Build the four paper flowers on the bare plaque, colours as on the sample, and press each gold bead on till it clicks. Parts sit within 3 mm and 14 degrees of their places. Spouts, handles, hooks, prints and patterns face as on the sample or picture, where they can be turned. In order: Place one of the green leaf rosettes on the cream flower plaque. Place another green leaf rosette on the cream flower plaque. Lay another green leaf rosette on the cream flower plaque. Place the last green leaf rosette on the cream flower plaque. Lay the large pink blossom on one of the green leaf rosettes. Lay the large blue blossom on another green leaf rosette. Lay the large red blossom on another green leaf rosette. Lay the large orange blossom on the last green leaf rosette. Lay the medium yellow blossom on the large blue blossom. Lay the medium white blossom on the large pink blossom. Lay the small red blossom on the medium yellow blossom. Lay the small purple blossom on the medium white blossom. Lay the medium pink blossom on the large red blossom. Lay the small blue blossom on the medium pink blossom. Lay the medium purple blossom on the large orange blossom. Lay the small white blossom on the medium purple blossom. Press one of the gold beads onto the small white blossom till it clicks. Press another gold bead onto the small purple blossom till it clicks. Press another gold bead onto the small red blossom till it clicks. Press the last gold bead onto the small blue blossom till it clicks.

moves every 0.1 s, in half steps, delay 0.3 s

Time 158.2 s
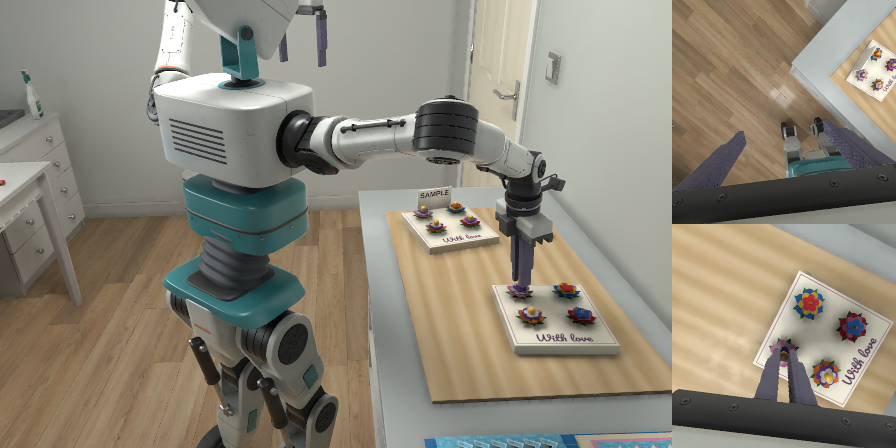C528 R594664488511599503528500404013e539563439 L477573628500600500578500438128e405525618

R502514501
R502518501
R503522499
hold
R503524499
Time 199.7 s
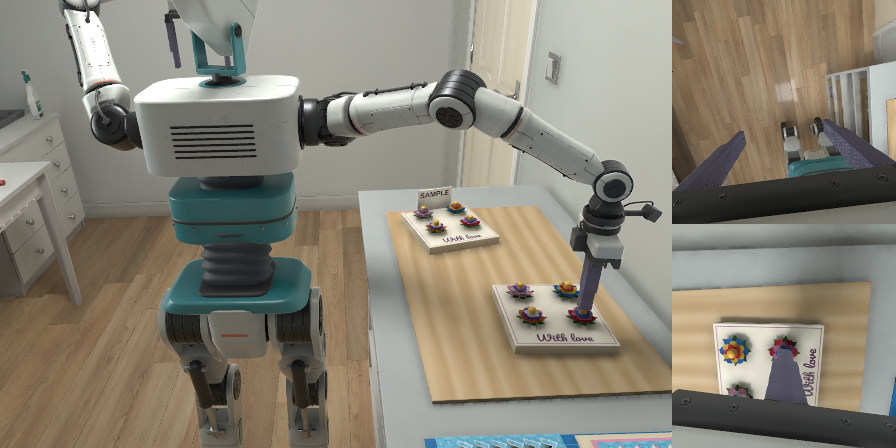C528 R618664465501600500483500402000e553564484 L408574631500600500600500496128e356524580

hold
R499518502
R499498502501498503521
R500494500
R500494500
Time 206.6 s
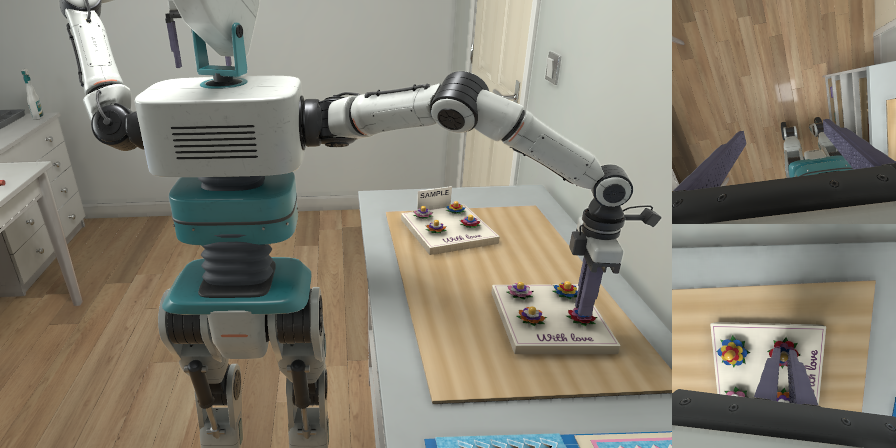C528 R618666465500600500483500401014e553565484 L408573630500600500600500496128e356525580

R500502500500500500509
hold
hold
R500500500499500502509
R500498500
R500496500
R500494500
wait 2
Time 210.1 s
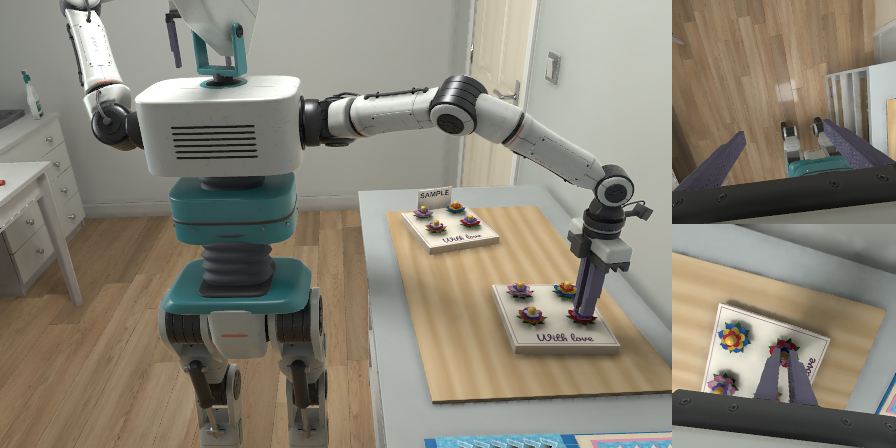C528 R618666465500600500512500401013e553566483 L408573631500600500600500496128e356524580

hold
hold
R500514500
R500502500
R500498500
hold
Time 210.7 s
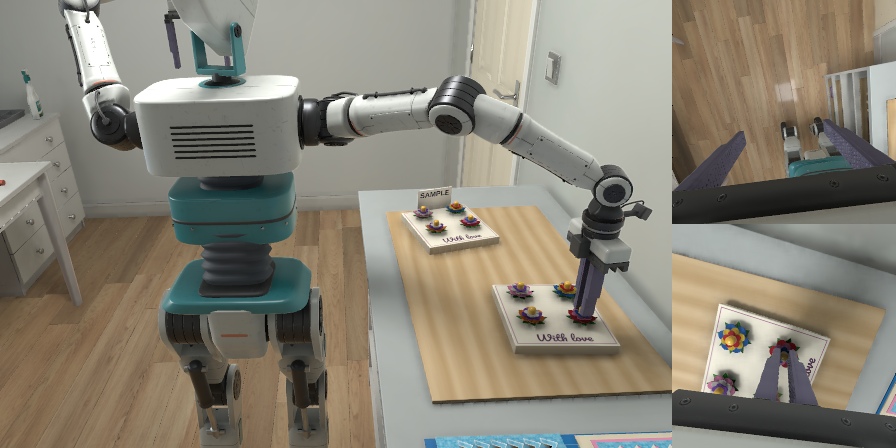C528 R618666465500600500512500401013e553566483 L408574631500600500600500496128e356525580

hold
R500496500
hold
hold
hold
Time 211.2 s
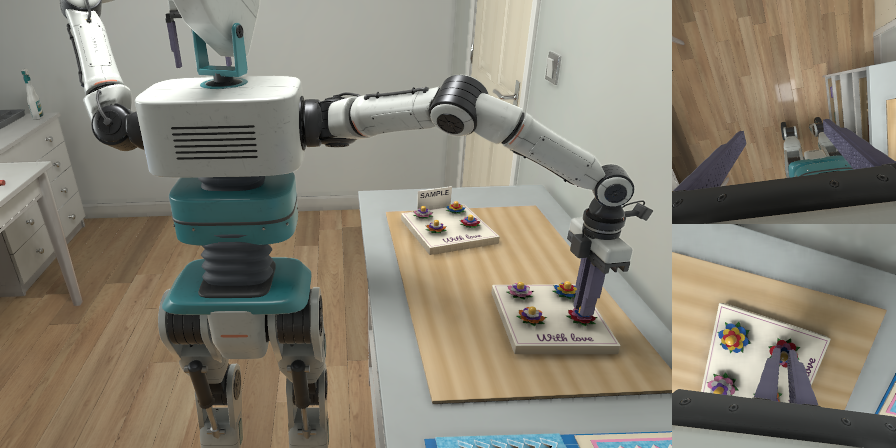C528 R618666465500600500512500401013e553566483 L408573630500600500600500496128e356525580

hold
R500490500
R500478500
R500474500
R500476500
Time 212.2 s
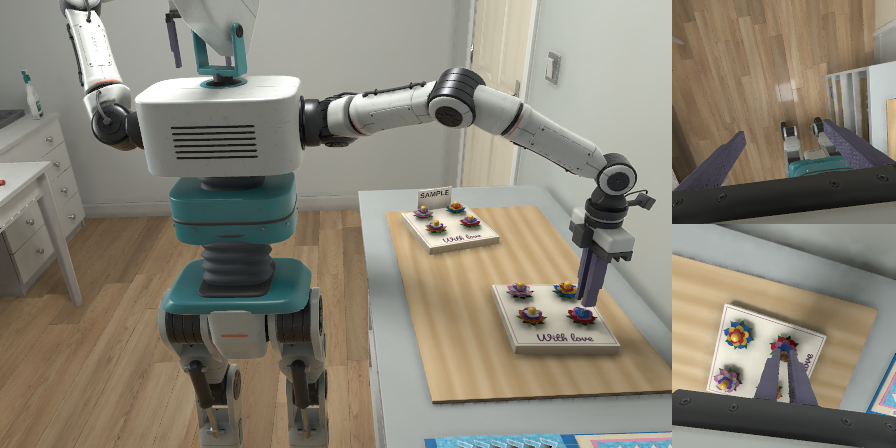C528 R618662465500600500512500401013e552564483 L408573630500600500600500496128e356525580

R500512500
R500516500
R500518500
R500522500
R500526500
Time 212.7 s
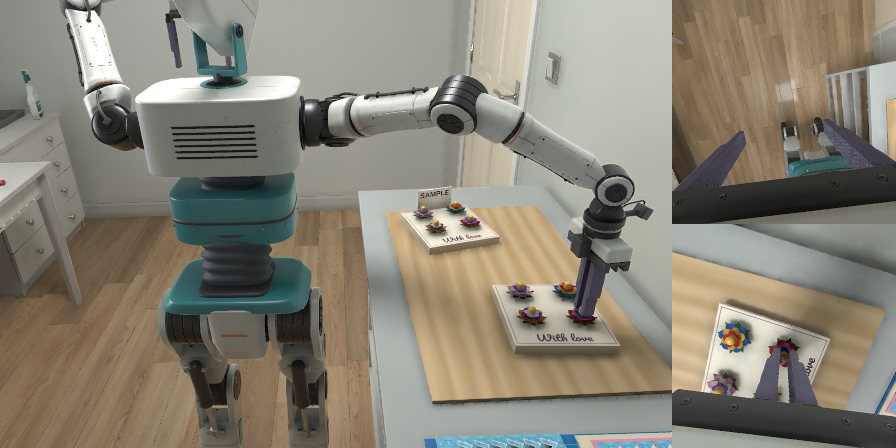C528 R618666465500600500512500401013e553566483 L408573631500600500600500496128e356525580

R500528500
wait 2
R500520500
R500512500
R500506500e496502495
R500502500500498500510
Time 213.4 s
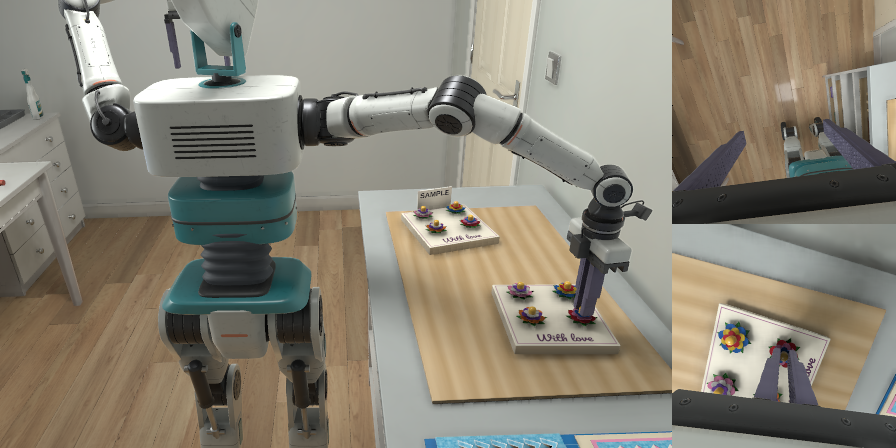C528 R618666465501600500512500401013e553566483 L408574631500600500600500496128e356525580

R500502500500498500508
R500502500500500500500
hold
hold
hold
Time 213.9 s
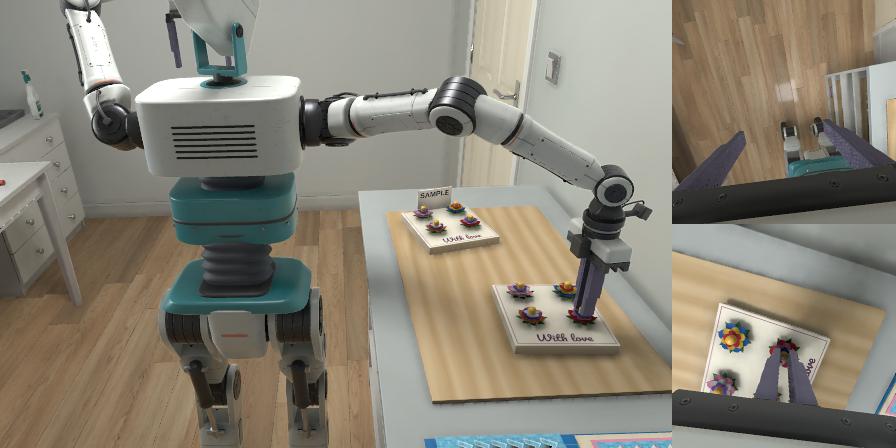C528 R618666465500600500513500401013e552566482 L408573630500600500600500496128e356524580

hold
hold
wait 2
R500500500500500500497
R500500500500500500496
hold
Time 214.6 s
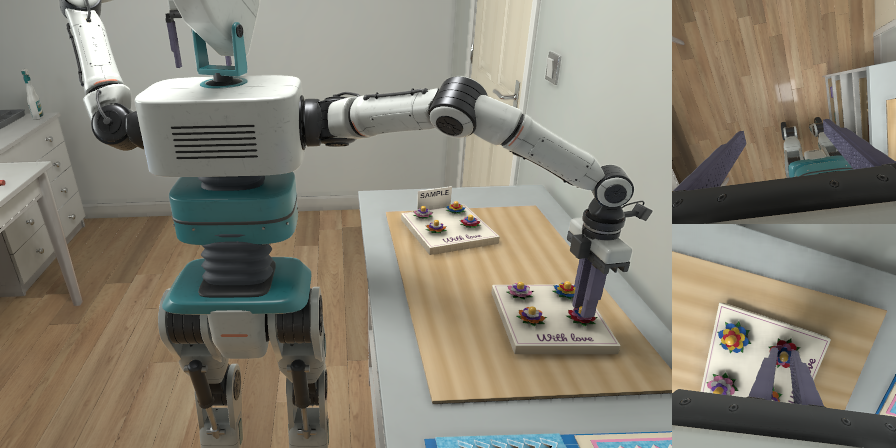C528 R618666465500600500513500401021e552566482 L408573630500600500600500496128e356524580

R500500500500500500497
hold
R500500500500500500497
hold
hold
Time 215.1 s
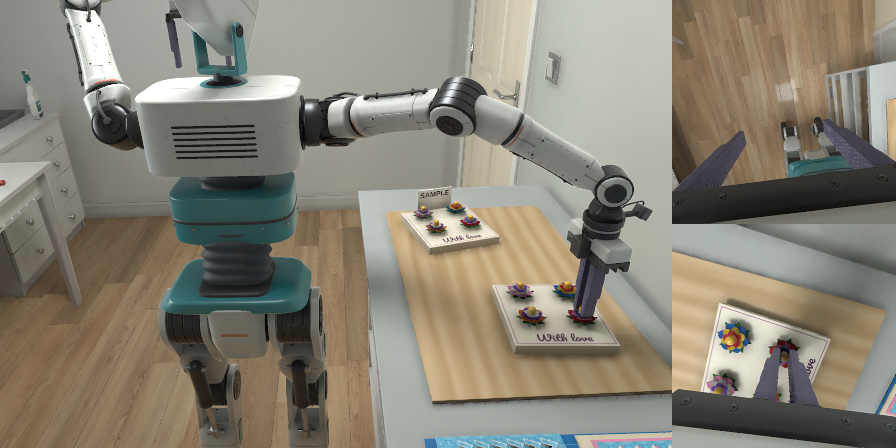C528 R618666465500600500513500401014e552566482 L408573630500600500600500496128e356524580

R500500500500500500496
R500500500500500500509
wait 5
R500500500500500500509
hold
hold
R500498500
R500496500
R500494500
R500494500
R500498500500500500509
hold
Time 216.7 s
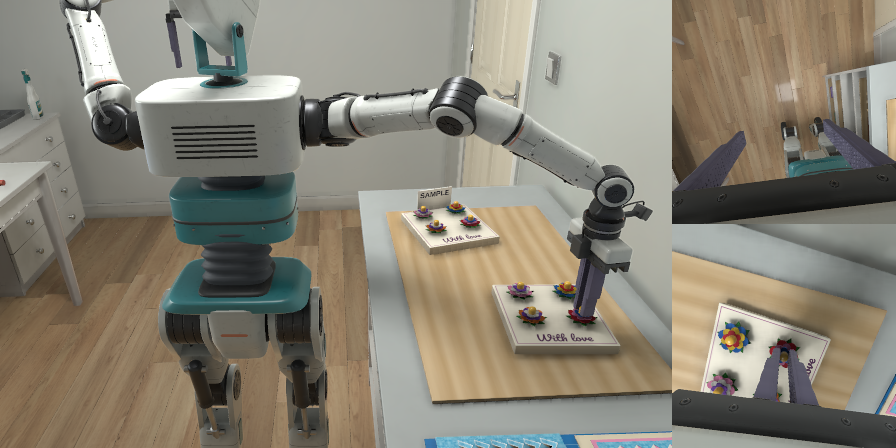C528 R618666465500600500513500401014e552566482 L409573630500600500600500496128e356524580

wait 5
R500504500500500500490
R500506500500500500510
R500504500500500500507
R500502500
hold
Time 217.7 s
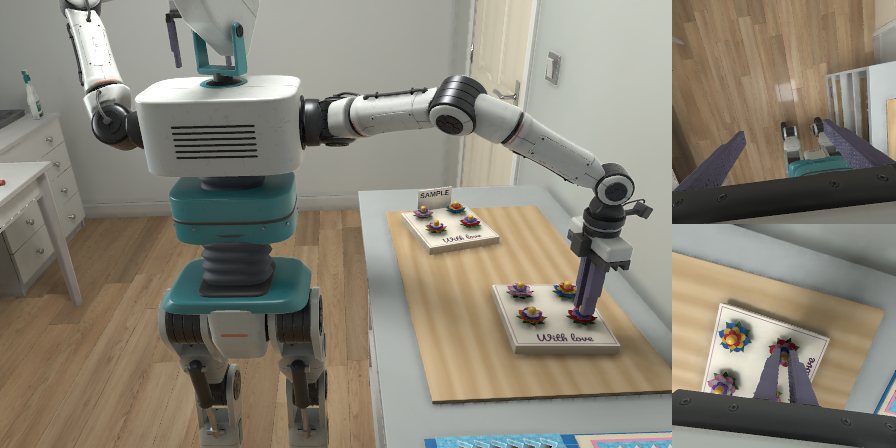C528 R618666465500600500513500401014e552566482 L408573630500600500600500496128e356524580

hold
hold
R500498500
R500488500
R500478500
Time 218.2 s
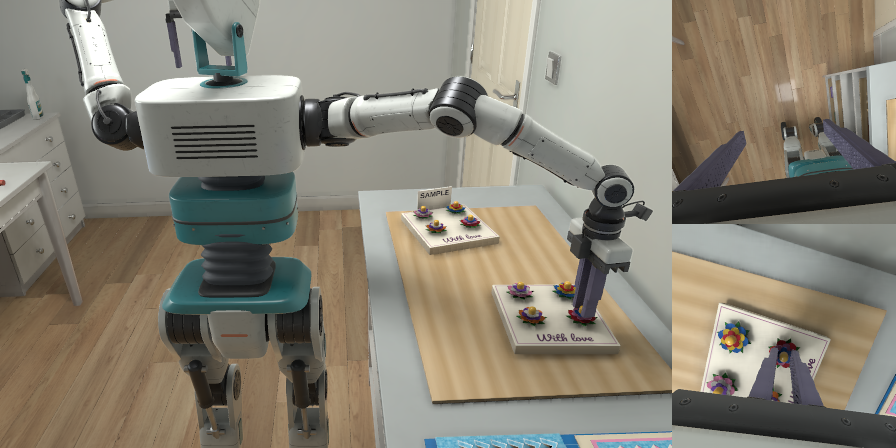C528 R618666465500600500513500401021e552566482 L408573630500600500600500496128e356524580

R500484500
R500494500
hold
R500500500500500500479
hold
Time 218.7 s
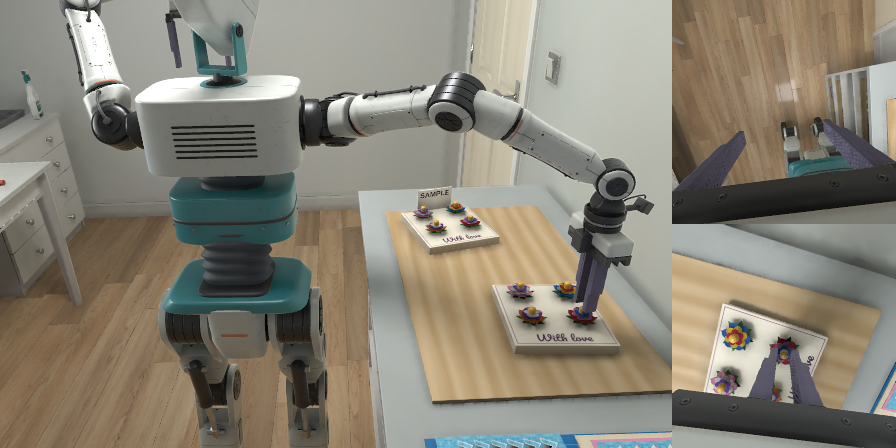C528 R618663465500600500513500401021e552564483 L408573630500600500600500496128e356524580

hold
hold
hold
hold
hold
R500504500
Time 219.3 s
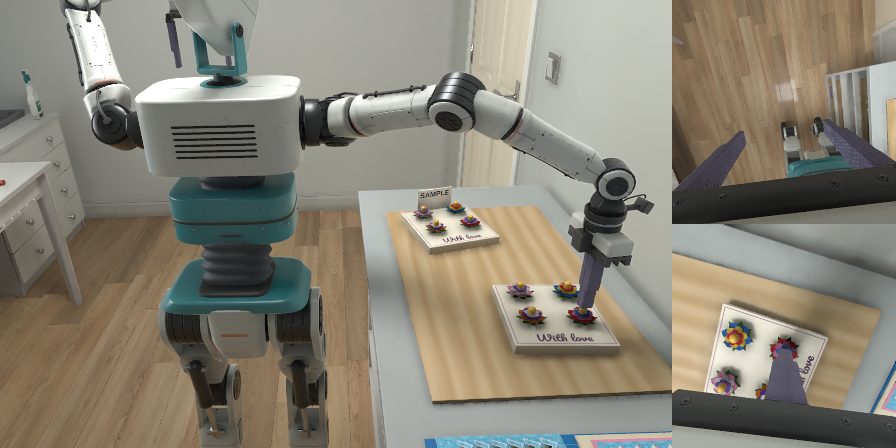C528 R618663465500600500513500401000e552564483 L408573630500600500600500496128e356524580

R500510500
R500516500
R500522500
R500530500
R500538500
R500546500
R500552500
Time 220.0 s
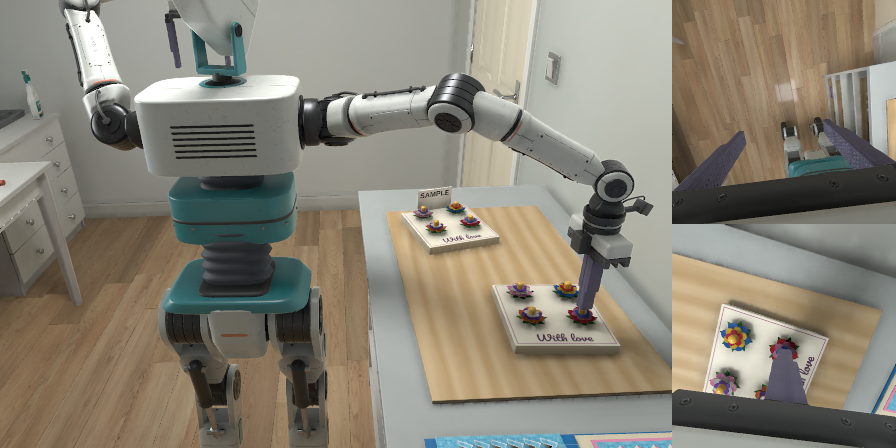C528 R618664465501600500512500401000e552565482 L408574631500600500600500496128e356524580

R500554500
hold
hold
R500534500
R500514500
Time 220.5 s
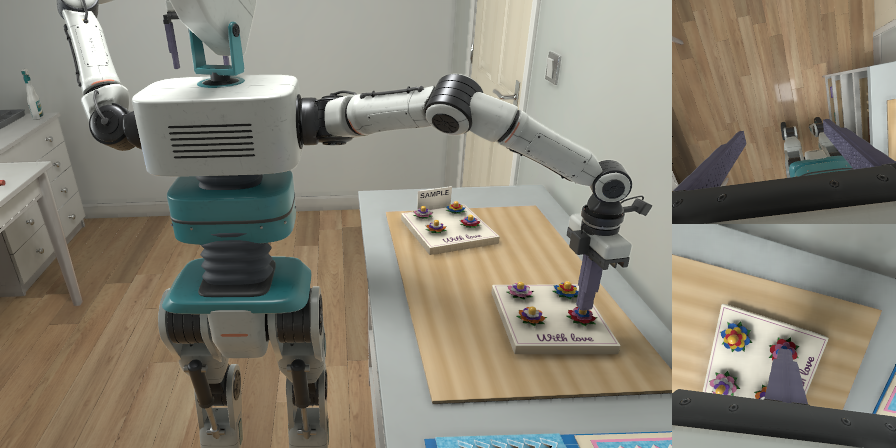C528 R618664465502600500512500401000e552566482 L407574631501600500600499496128e356524580

R500504500
R500496500499500502521
R500494500
R500496500
hold
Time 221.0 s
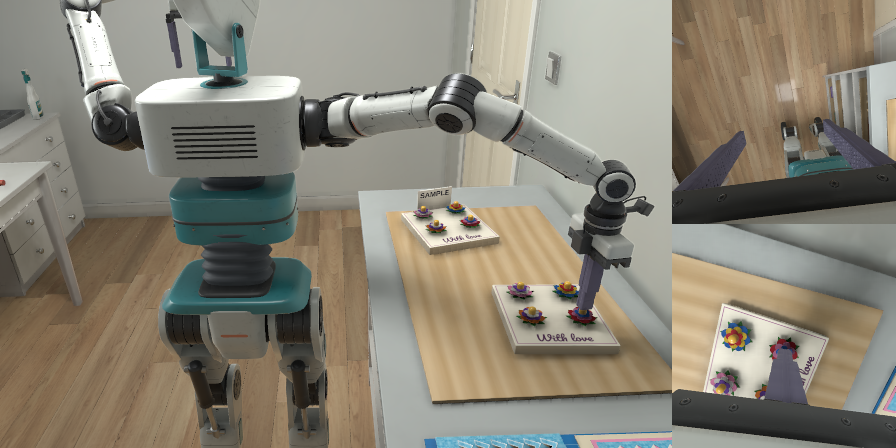C528 R618663465500600500512500401000e552565483 L409573630500600500600500496128e356525580

hold
hold
hold
R500508500
R500516500
R500516500
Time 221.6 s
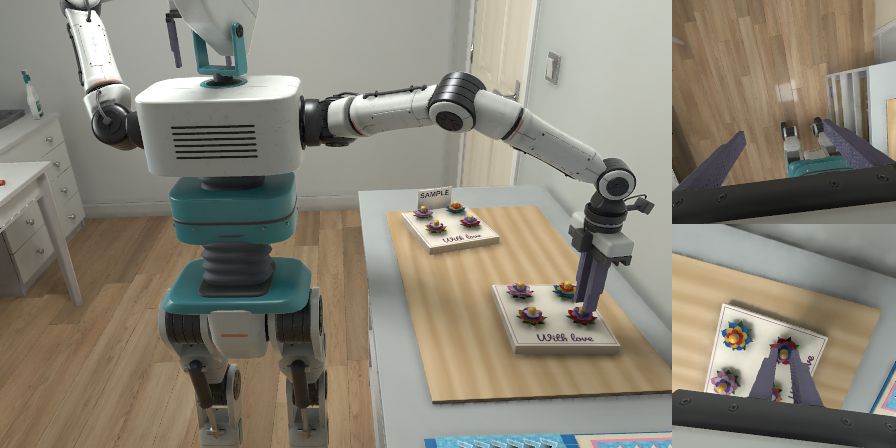C528 R618663465500600500512500401021e552564483 L408573630500600500600500496128e356524580

R500510500
hold
R500502500
R502502501500500500479
hold
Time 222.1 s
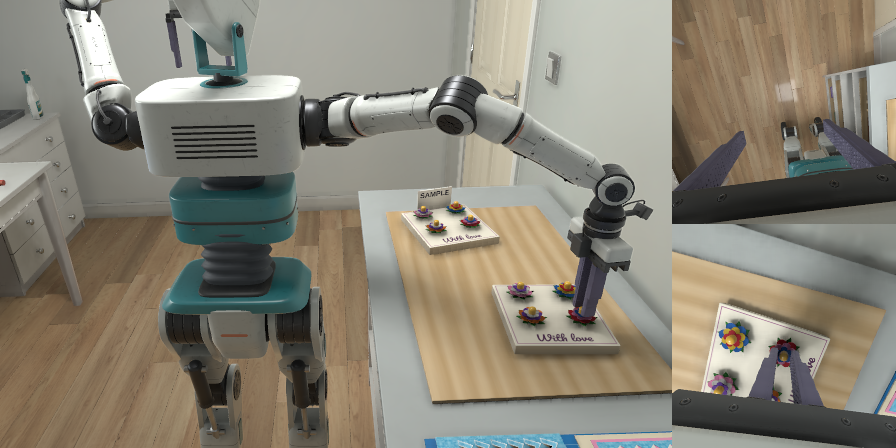C528 R618666465500600500512500401021e553566483 L408573630500600500600500496128e356524580

R500500500
hold
hold
hold
hold
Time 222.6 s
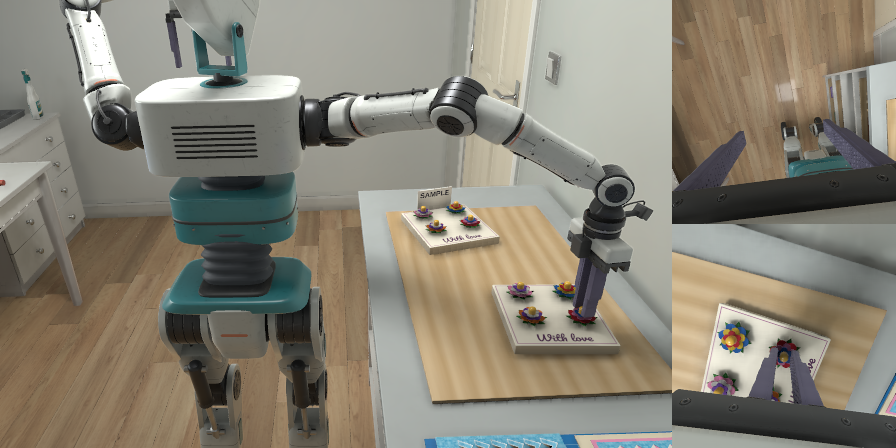C528 R618666465500600500512500401013e553566483 L408573630500600500600500496128e356524580

hold
R500498500
hold
R500498500
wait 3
R500488500500516500500
R500470500500532500500
R500442500500536500500
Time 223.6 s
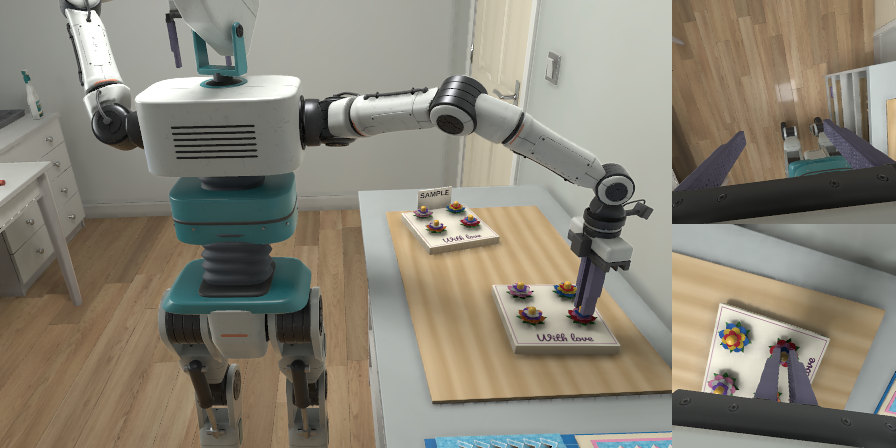C528 R618666465500600500512500401013e553566483 L408573630500600500600500496128e356524580

R500422500500536500500
R498412499500538500500
R499414502502538501500
R500426500502536501500
R500444500500536500500
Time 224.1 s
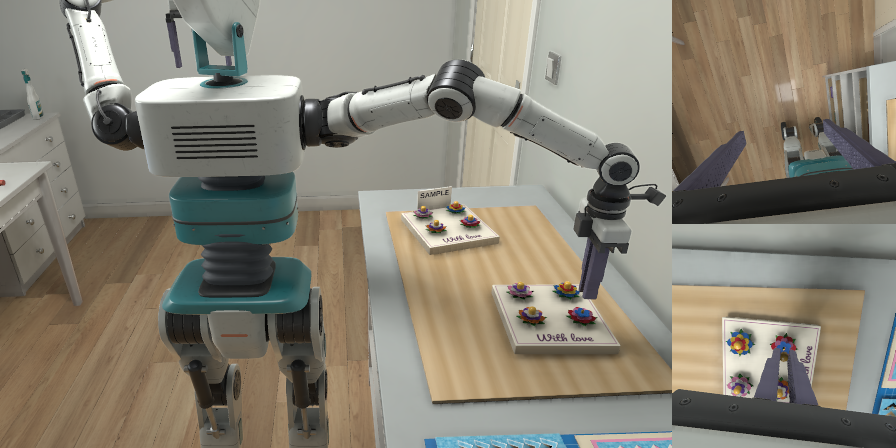C528 R618651465500600500483499402013e550555486 L408573630500600500600500496128e356524580

R500470500500536500500
R500496500500536500500
R500534500500538500500
R500566500500538500500
R502584501500536500500
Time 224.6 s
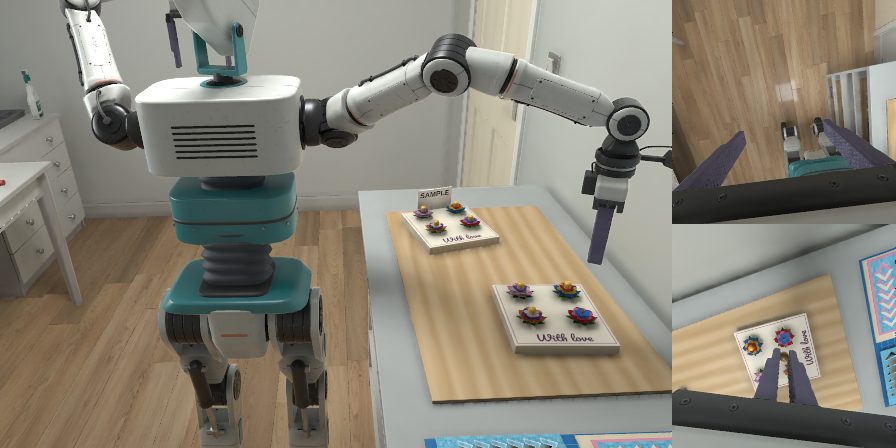C528 R618636465500600500449500414013e550549489 L408573631500600500600500496128e356524580

R500586500500536500500
R500576500498536499500
R500558500498534499500
R500534500500520500500
R501516498500506500500
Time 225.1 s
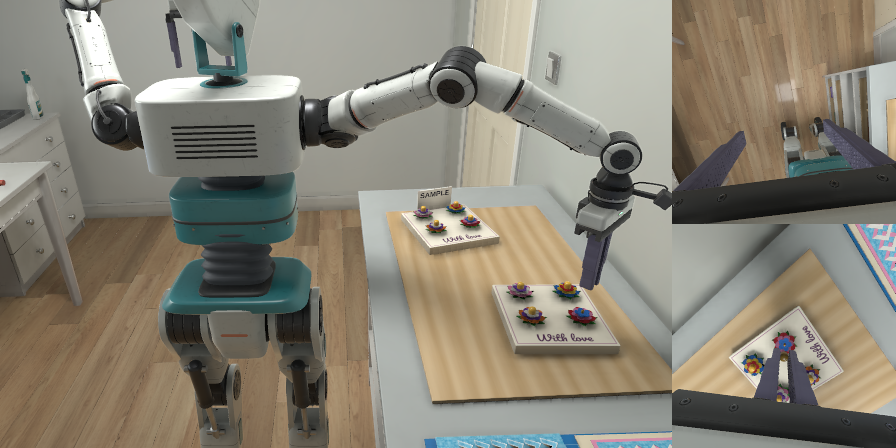C528 R618655465500600501422500438013e555557489 L408573630500600500600500496128e356524580

hold
hold
hold
R500506500
R498512499
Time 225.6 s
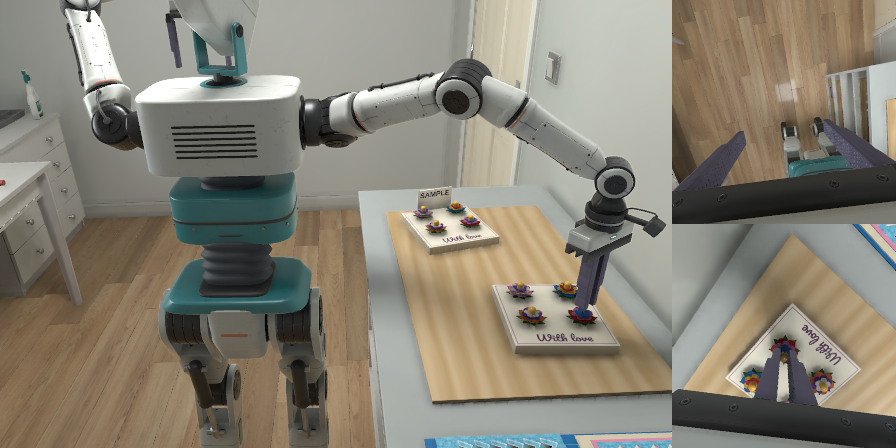C528 R618662465500600500415500448013e556560489 L408573630500600500600500496128e356524580

R498514499
R500512500
R500510500
R501510498
R500514500
R500516500
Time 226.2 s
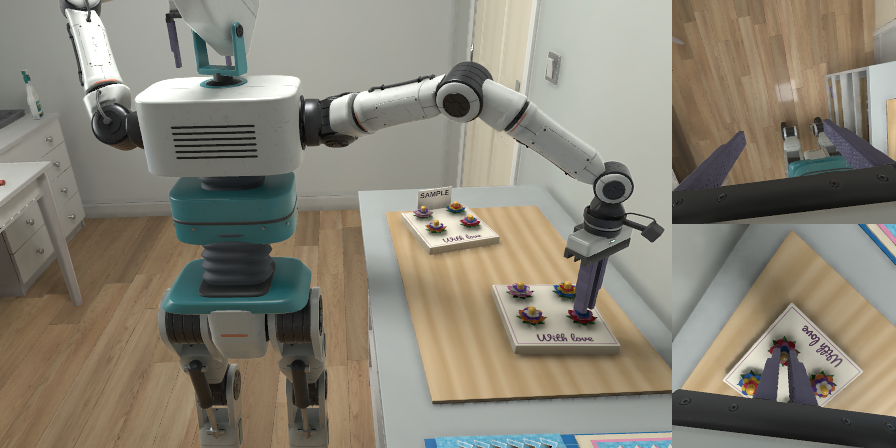C528 R618665465500600500415500448013e556562489 L408573630500600500600500496128e356524580

R500522500
R500526500
hold
R500526500499500502500
hold
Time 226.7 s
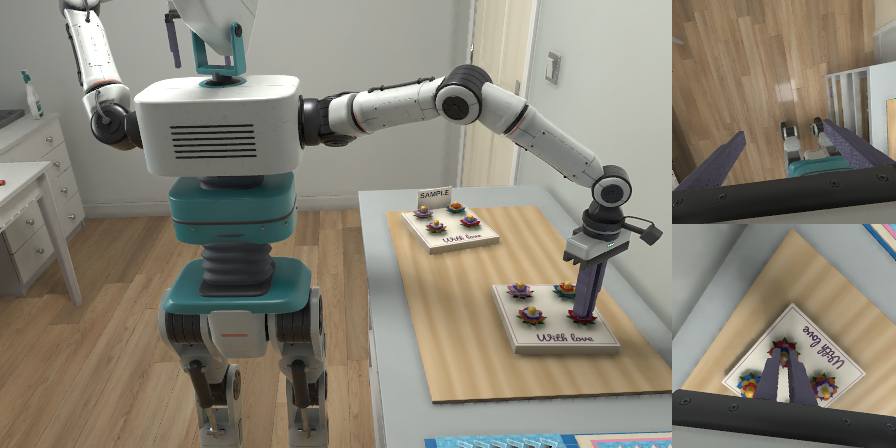C528 R618666465501600500414501448013e557563489 L408574631500600500600500496128e356524580

hold
R500518500
R500510500
R500506500
R500502500
hold
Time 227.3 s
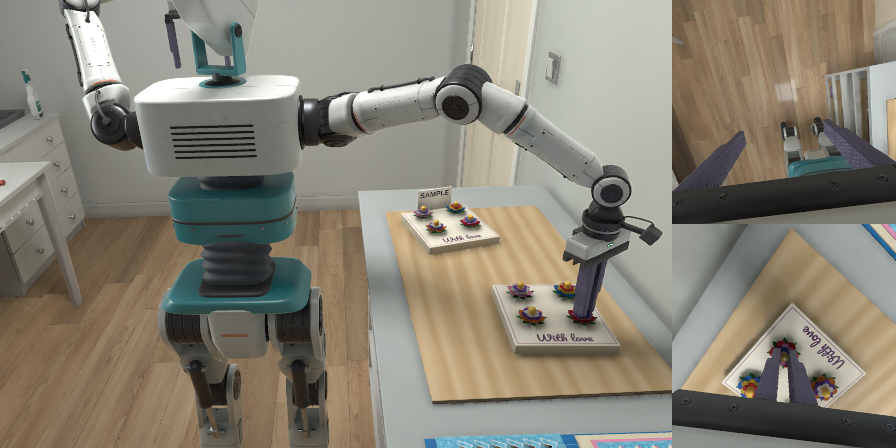C528 R618666465500600500414500448013e557563489 L408574631500600500600500496128e356525580

hold
R500502500500500500509
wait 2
R500502500500500500509
R500502500500500500509
R500502500500500500509
